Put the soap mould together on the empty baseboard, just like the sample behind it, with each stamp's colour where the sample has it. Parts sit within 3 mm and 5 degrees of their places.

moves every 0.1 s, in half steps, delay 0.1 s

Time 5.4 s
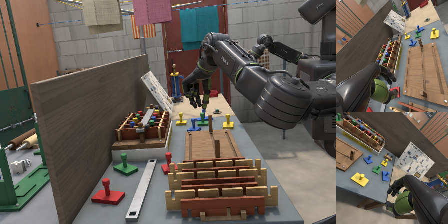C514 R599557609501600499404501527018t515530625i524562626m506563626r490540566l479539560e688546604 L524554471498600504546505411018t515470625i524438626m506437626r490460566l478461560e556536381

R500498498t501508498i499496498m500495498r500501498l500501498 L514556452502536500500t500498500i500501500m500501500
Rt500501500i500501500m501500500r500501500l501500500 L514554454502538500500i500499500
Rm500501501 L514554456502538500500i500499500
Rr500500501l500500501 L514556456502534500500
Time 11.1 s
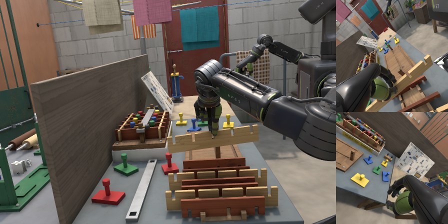C514 R598557609501600499404501527015t515532624i524562626m506562626r490540566l478539560e688545604 L531563458499600508507508401003t516463625i523443625m506446625r490459557l478459552e566544370

L515490597498434500500r499498499l500499499
L516498605500430500500
L516500605500430502500
L514500603502430502500
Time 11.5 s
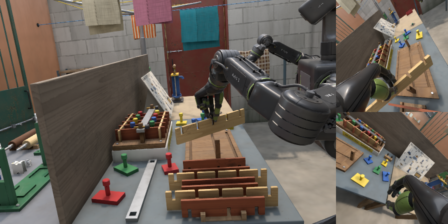C514 R599556609501600499404501527015t515532624i524562626m506562626r490540566l478539560e687545604 L534562477497600505550506413003t516463625i523443625m506446625r490458556l478458551e555538381

L514498603502430502500e432446622
L514498605500428502500
L516498605500428502500
L516498607502426502500
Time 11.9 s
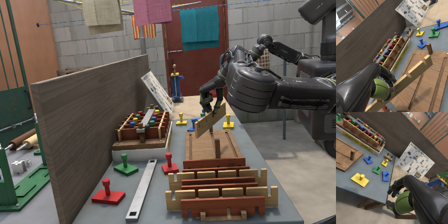C514 R598557609501600499404501527015t515532624i524562626m506562626r490540566l478539560e687546604 L537562503494600503590507457003t516463625i523443625m506446625r490458556l478458551e542527412

L514510599502432502500
L513536577500446502500e507470634
L508562548500464500500e511486590
L503580518500482500500e500520548
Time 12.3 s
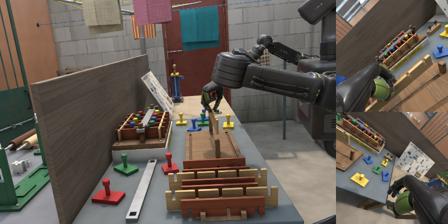C514 R598557610501600499404501527015t515532624i524562626m506562626r490540566l478539560e687545604 L540570518493600501599507489003t516463625i523443625m506446625r490458556l478458551e542521441

L500584500e491540518
L500568496e492536508
L500544500e496524508
L502520500
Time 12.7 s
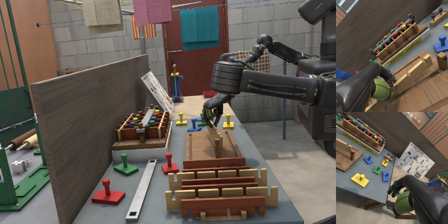C514 R598556609501600499404501527015t515532624i524562626m506562626r490540566l478539560e687546604 L539584518493600500599507491003t516463625i523443625m506446625r490458556l478458551e540528444

Lt500486495m499508495r500499500
hold
hold
hold
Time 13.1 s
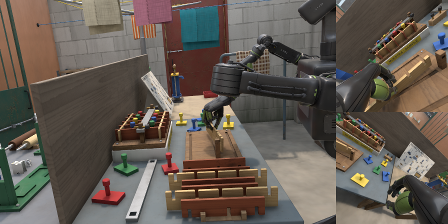C514 R598557609501600499404501527015t515532624i524562626m506562626r490540566l478539560e687546604 L540585518493600500599507491003t516463625i523443625m506446625r490457556l478458551e540529444

L498502498504508498500
L498506496506516494500
L498508496508518492500
L498506496508516492500
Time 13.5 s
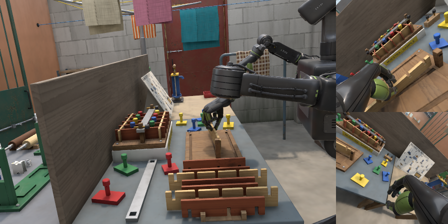C514 R598557609501600499404501527015t515532624i524562626m506562626r490540566l478539560e687546604 L539587518496600505598505482003t516463625i523443625m506446625r490457556l478458551e539531439

L498508496
L500510498
L500510498500502500500
L500508496
